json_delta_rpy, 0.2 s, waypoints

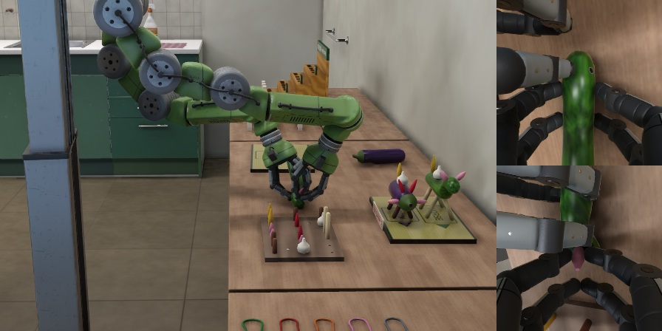R 538 -144 52, -40 22 -89, 86 -25 -44, 10, tips 18 -14 146, 18 13 146, -18 8 146, -18 -6 147. L 539 -82 36, 40 -28 -88, -84 29 -47, 26, tips 19 20 146, 18 -22 146, -18 -22 146, -18 21 146. Base. Camera 141 -1916 646, 14 95 -27, 99 -14 0

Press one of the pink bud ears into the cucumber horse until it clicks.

{"right": {"position": {"x": -0.4, "y": 0.8, "z": -1.9}, "rotation": {"roll": 0.1, "pitch": 0.1, "yaw": -0.3}, "grip": 0.11, "thumb": {"thumb_x": 0.0, "thumb_y": -2.0, "thumb_z": 0.0}, "index": {"index_x": 0.0, "index_y": 2.0, "index_z": 0.0}, "middle": {"middle_x": 0.0, "middle_y": 2.0, "middle_z": -1.0}, "ring": {"ring_x": 0.0, "ring_y": -2.0, "ring_z": -1.0}}, "left": {"position": {"x": 0.0, "y": 0.1, "z": 0.1}, "rotation": {"roll": 0.2, "pitch": 0.0, "yaw": -0.1}, "grip": 0.09, "thumb": {"thumb_x": -0.1, "thumb_y": -22.8, "thumb_z": -10.2}, "index": {"index_x": 0.0, "index_y": 33.3, "index_z": -15.3}, "middle": {"middle_x": 0.0, "middle_y": 33.8, "middle_z": -16.1}, "ring": {"ring_x": 0.0, "ring_y": -33.2, "ring_z": -16.6}}, "base": {"forward": 0.7, "left": -0.1, "turn_left": 0.0}}
